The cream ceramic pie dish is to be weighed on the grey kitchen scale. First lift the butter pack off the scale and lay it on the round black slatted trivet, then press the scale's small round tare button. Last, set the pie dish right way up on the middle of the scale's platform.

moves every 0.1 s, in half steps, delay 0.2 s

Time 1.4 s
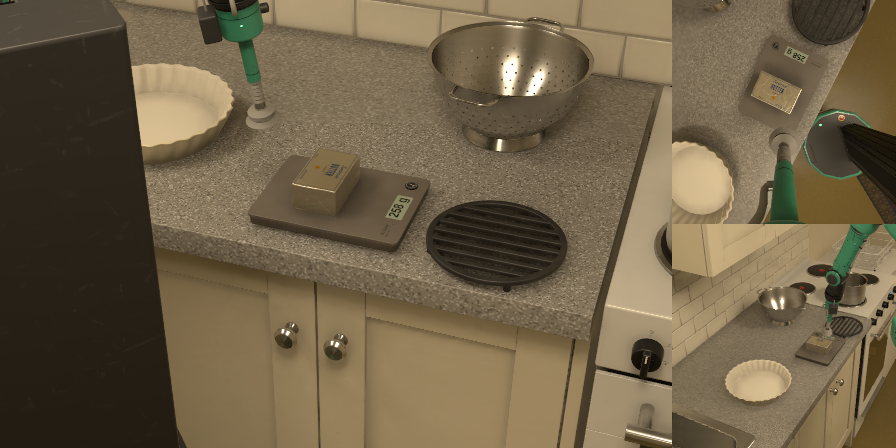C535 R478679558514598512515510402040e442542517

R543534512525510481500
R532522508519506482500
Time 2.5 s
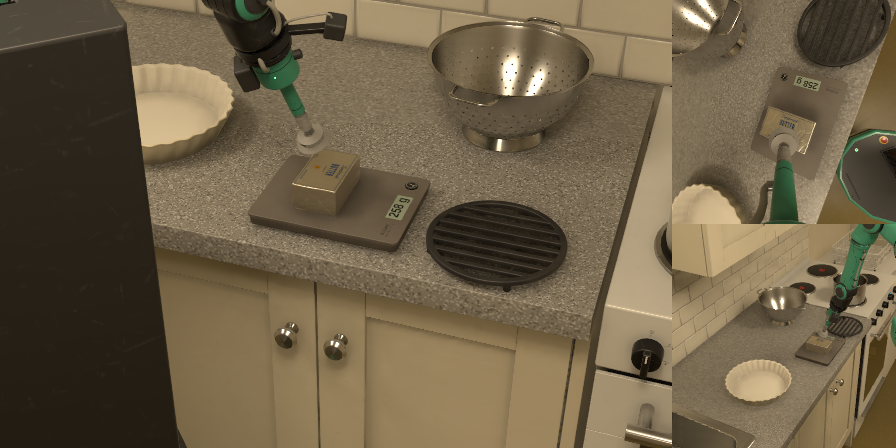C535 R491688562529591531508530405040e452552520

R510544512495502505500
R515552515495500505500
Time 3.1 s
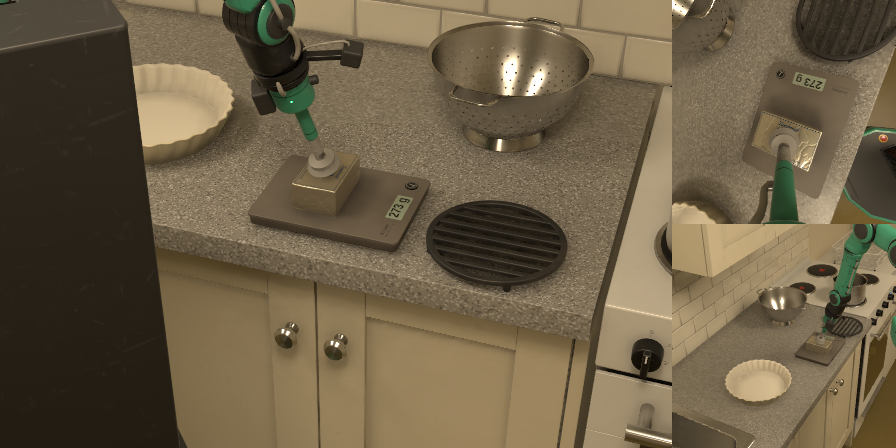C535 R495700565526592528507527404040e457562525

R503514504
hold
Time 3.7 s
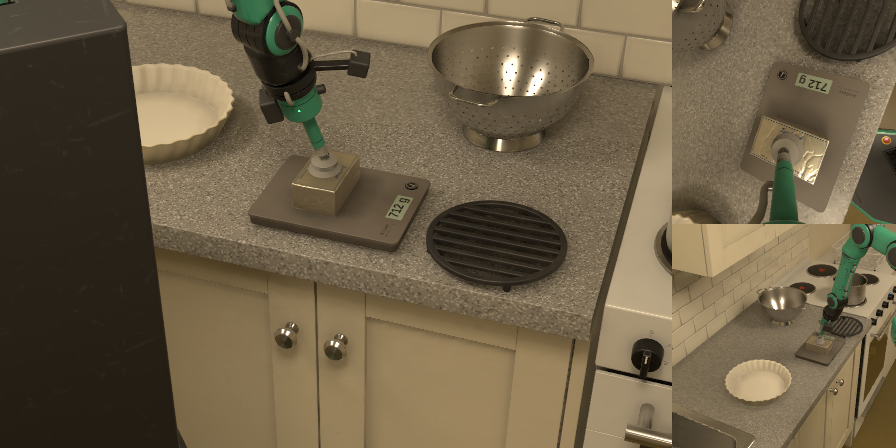C535 R497704568526592528507527404040e458567527

hold
hold
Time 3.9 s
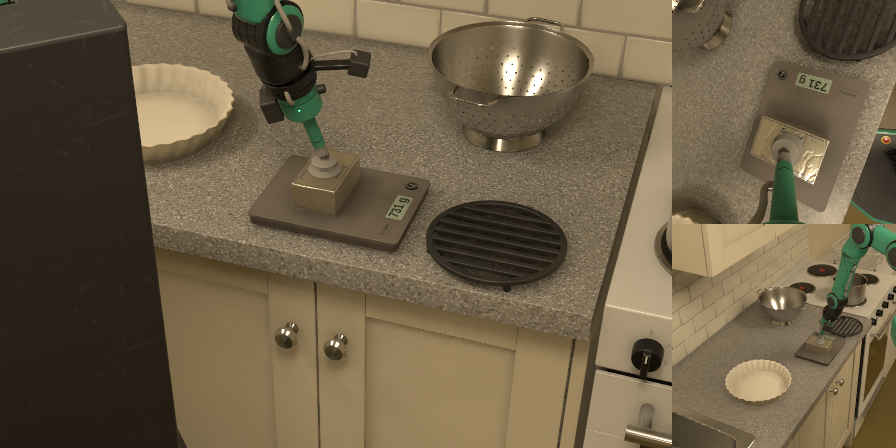C535 R497704568526593528507527404000e458567527

hold
hold
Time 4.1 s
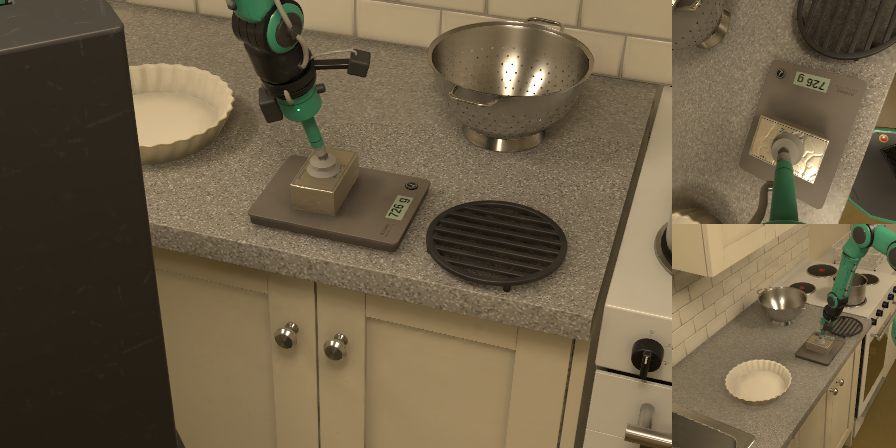C535 R496704567525593527506526404000e458567527

R503504507
hold
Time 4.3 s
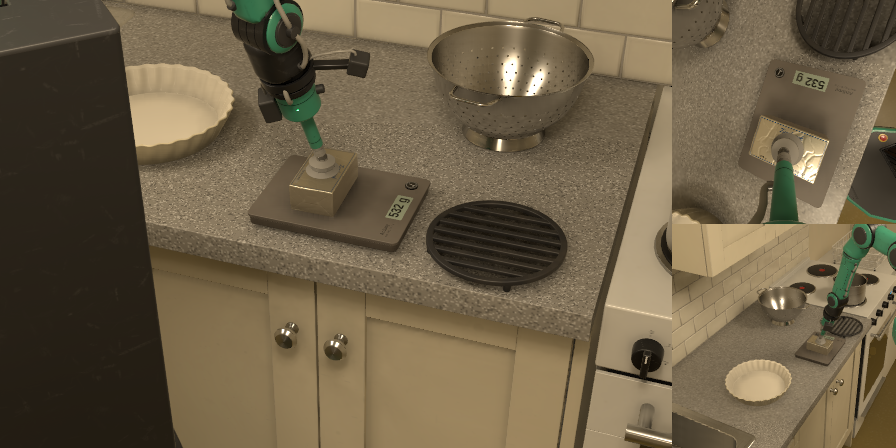C535 R496704567524593526506526404000e458567527

hold
hold
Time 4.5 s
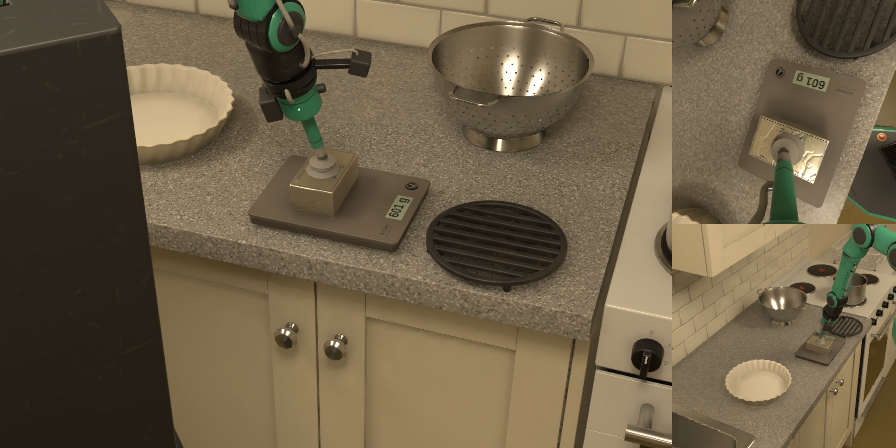C535 R496704567524594526506525403000e459568527

R505488505
R509470502505502495500
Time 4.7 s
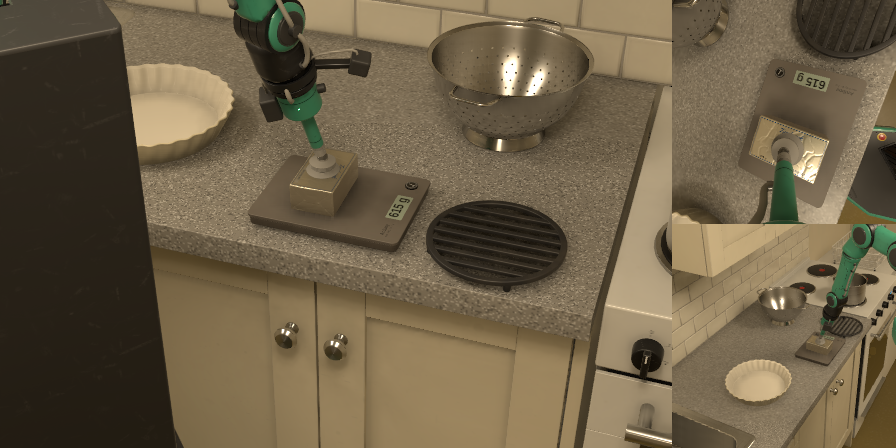C535 R496704567524594526506525403000e458568527

R523452494503506495500
R538446485504510497500
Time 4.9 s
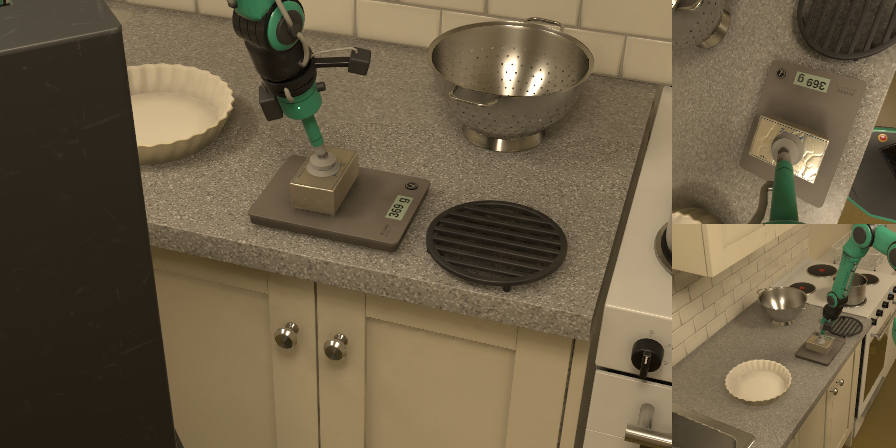C535 R496702567525593527506526404000e458567527

R542460484504510497500
R536482485502508498500
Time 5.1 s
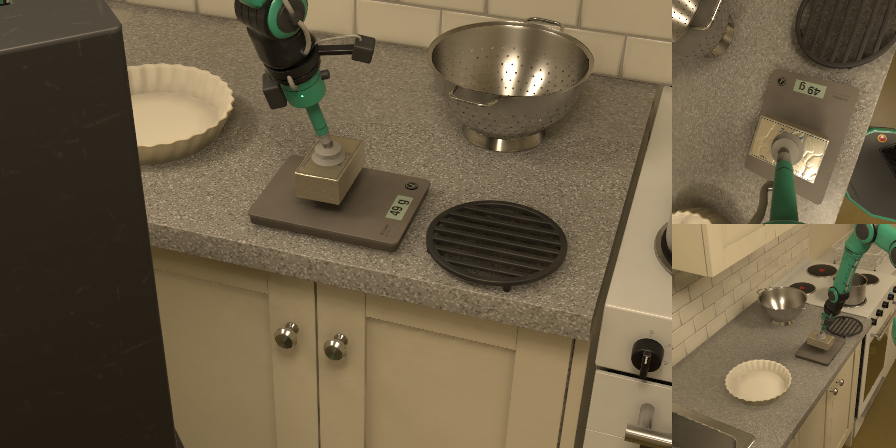C535 R499697566526593526504526404000e458563525

R523496494
R510498500
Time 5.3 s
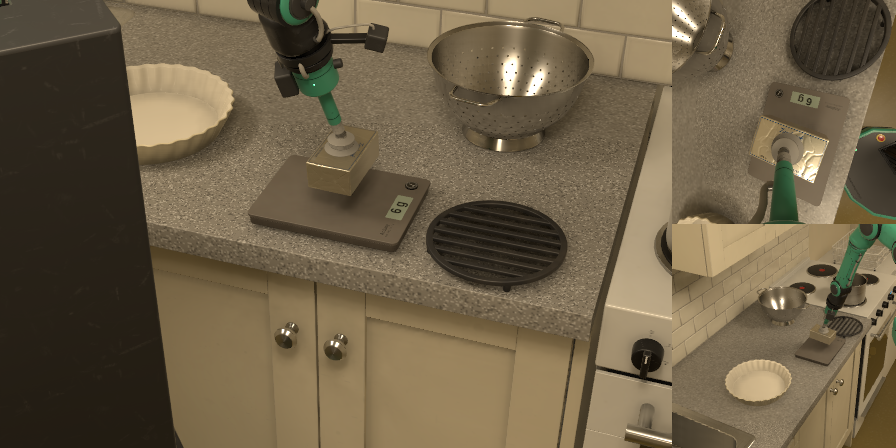C535 R503693563527593526500527404000e458560522

R503500504503500495500
hold
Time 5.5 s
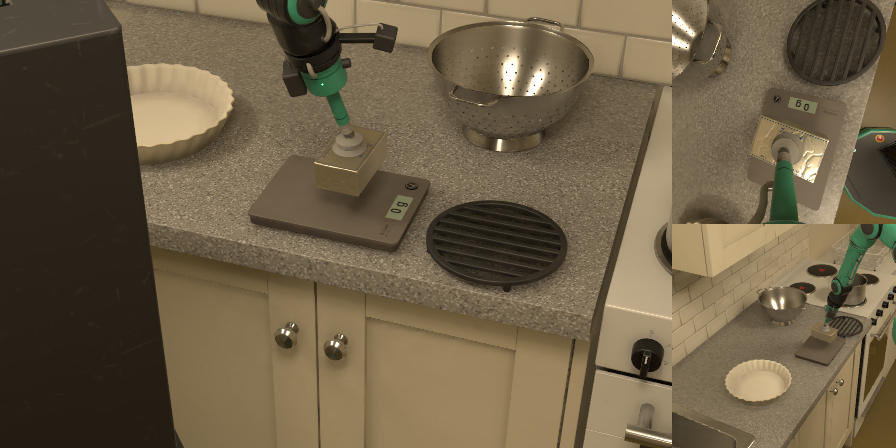C535 R505693563527593525499526404000e459560521

hold
hold
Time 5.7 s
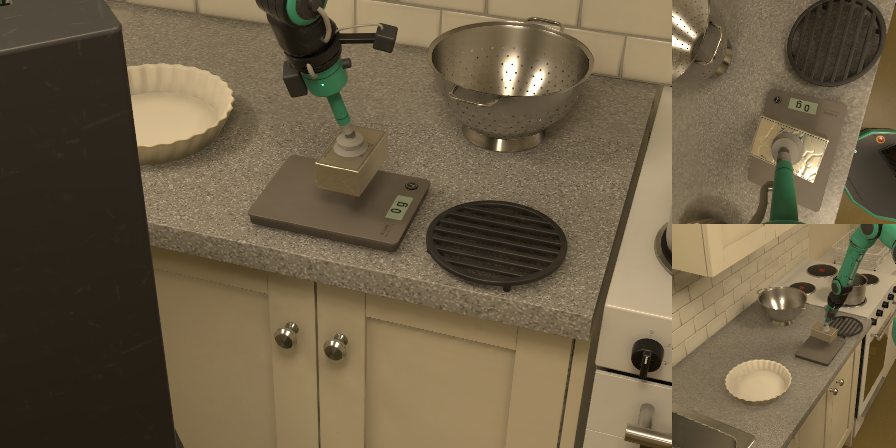C535 R505693563528593526500527404000e459560521

hold
R501500506
R501500508
hold
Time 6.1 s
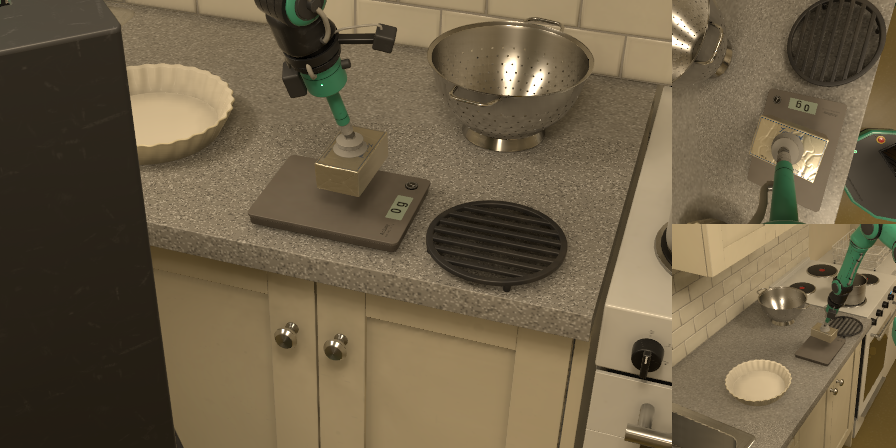C535 R505693563528592526500527404000e459560521

hold
R516502497502504498500
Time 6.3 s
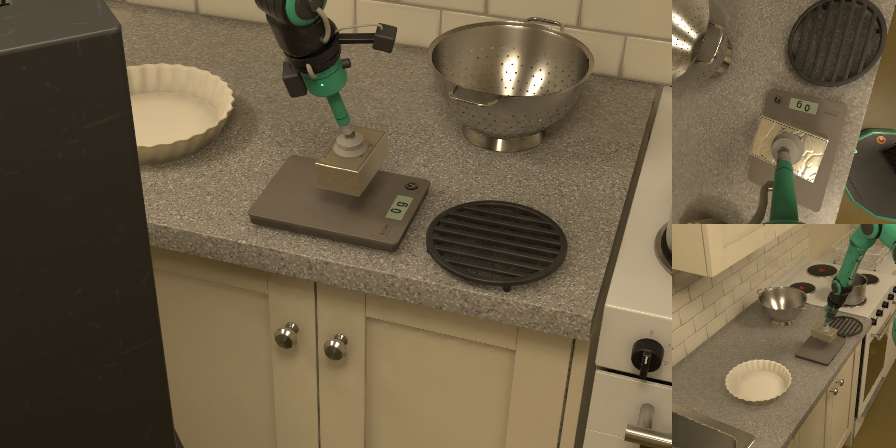C535 R505693563528592526500527404000e459560521

R536502487502508498500
R563500476500514500500
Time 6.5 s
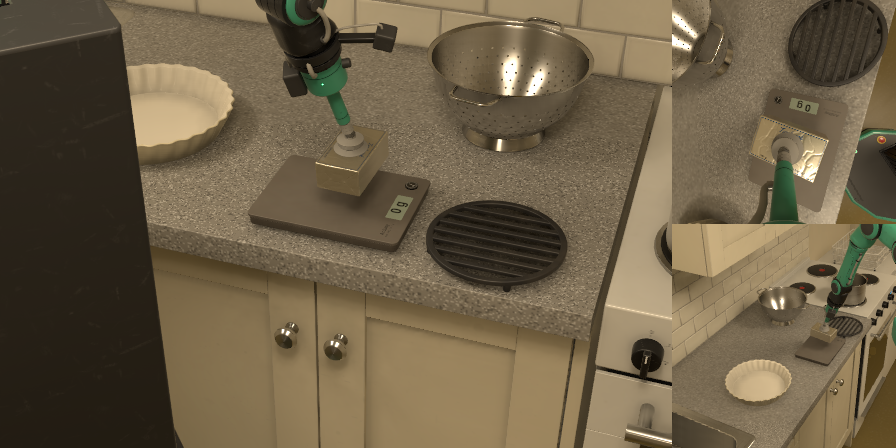C535 R505693563528592526500527404000e459560521

R583498464500518500500
R596500458500520500500
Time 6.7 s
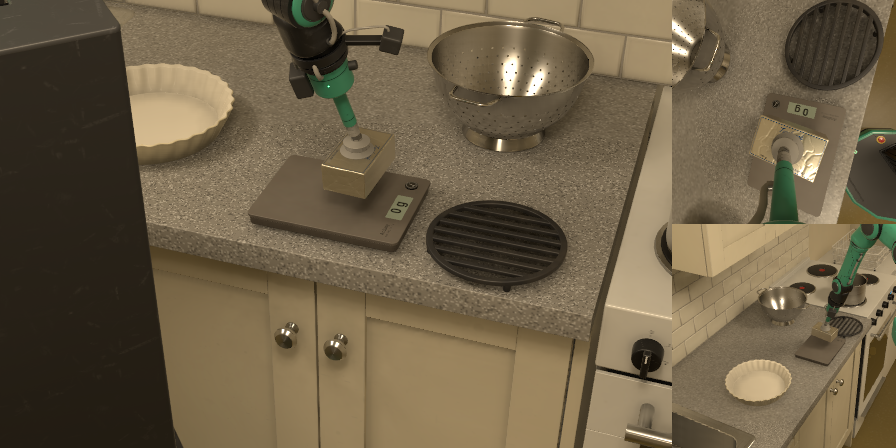C535 R509693561528593525497527404000e461561520

R601500453500520500500
R601502453498520500500
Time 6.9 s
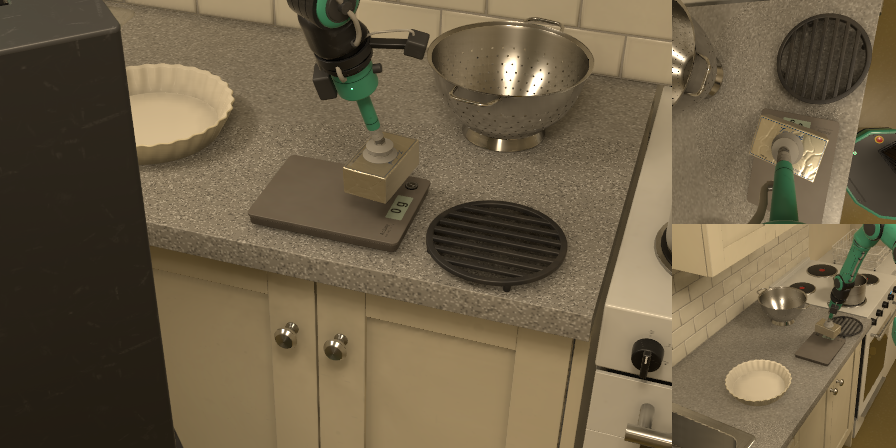C535 R517693558528593522490526404000e465562517

R601504455498518500500
R594518458498516498500
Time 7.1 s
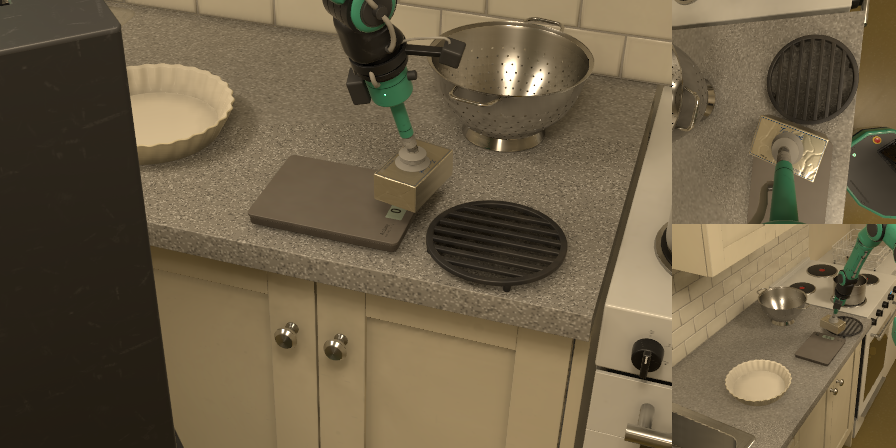C535 R528693552529594520483525405000e469565514

R581530464500514498500
R553540478502510498500
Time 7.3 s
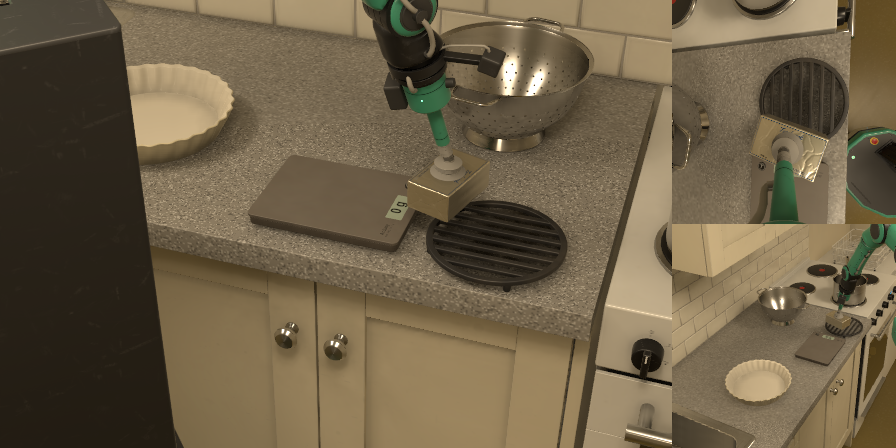C535 R539693547528595517476524406000e474570511

R529542491
R510536498
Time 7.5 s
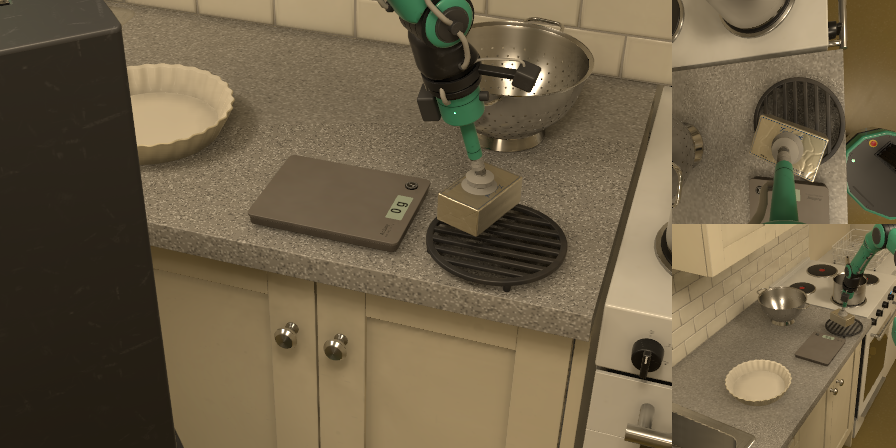C535 R547697543528595514471523407000e478576509

R503526504498500498530
hold
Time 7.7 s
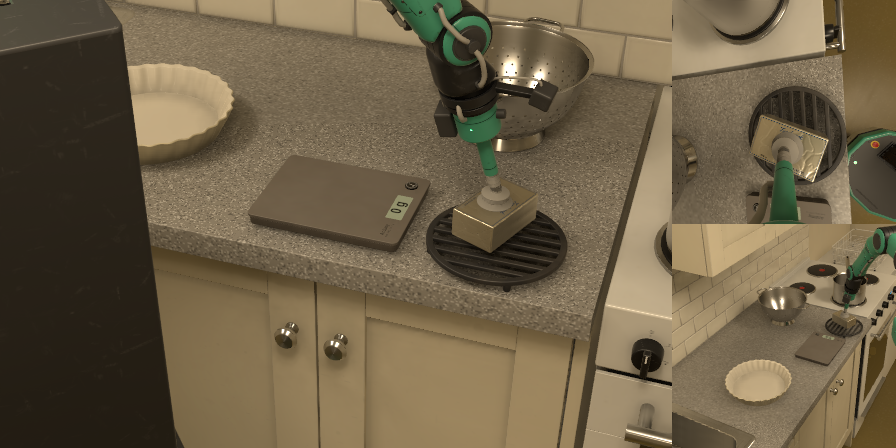C535 R551701541528595514469523408000e480582508

hold
R503504504
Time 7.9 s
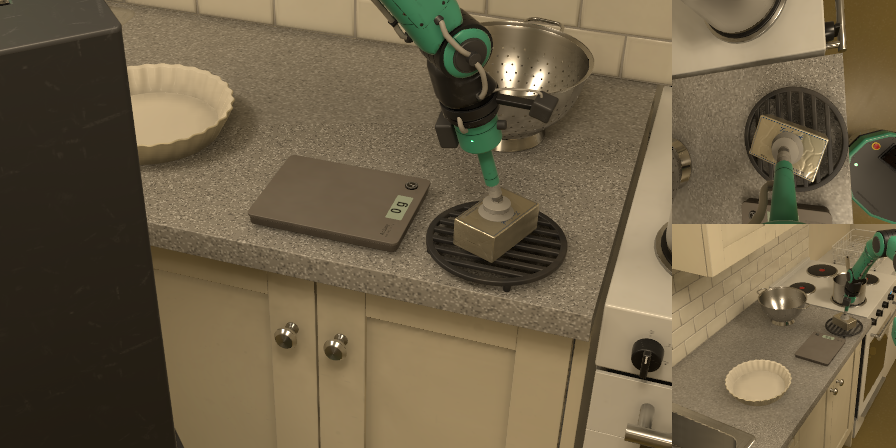C535 R551704541528595513469522408000e481584508

R498504500
hold
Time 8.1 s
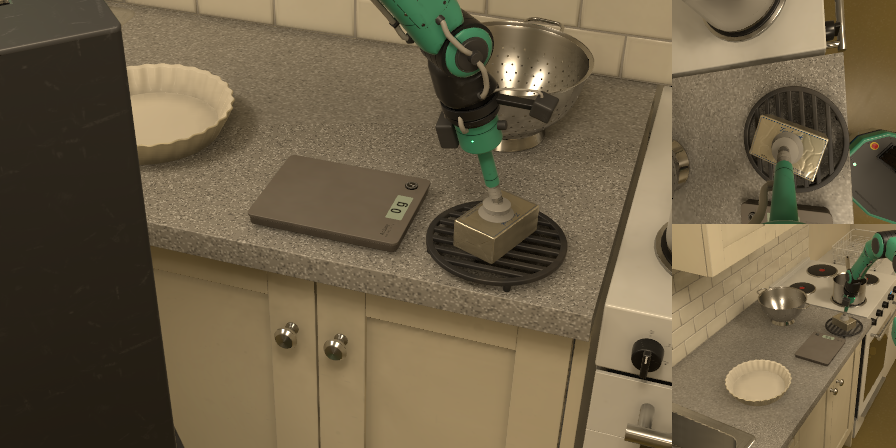C535 R552704541528595513469522408040e481584509

hold
hold
